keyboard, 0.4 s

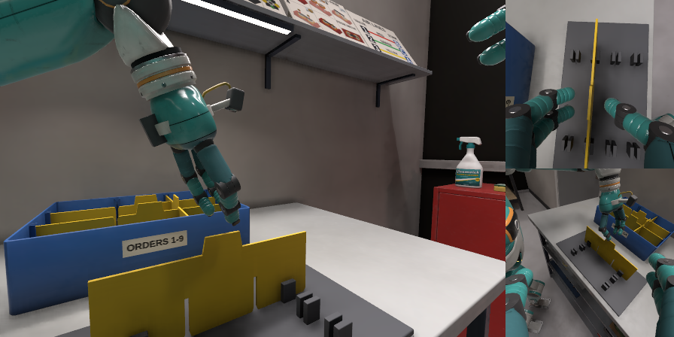R 193 -81 127, -82 52 25, 16 -20 97, 126, tips 0 -75 146, 12 74 147, -12 74 147. L -40 69 288, 31 91 28, 53 8 -85, 33, tips 0 26 145, 12 -24 146, -12 -25 147. Base. Camera 237, 0 7 100, 100 0 0

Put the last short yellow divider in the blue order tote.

L> d1 f33 w1 x15 thumb 0 -9 0 index 0 9 0 middle 0 8 0
